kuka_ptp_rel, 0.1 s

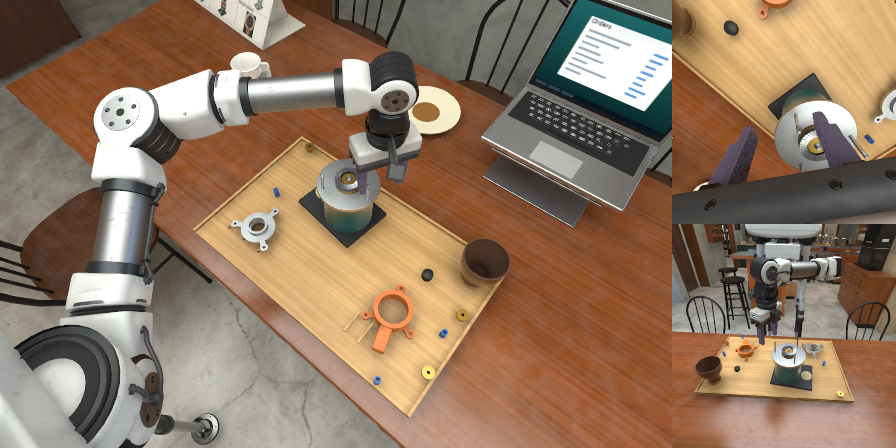R joints -46 106 85 94 74 94 73, 765 -27 950, 0 0 -100, -85 53 0, 62. Torso joints 557. Base. Camera 385 -250 1537, 38 34 -86, 64 -77 -2

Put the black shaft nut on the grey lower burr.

PTP_REL {A1 1.93, A2 -0.07, A3 1.83, A4 0.29, A5 0.22, A6 -1.66, A7 -10.24}
GRIP(41.6)
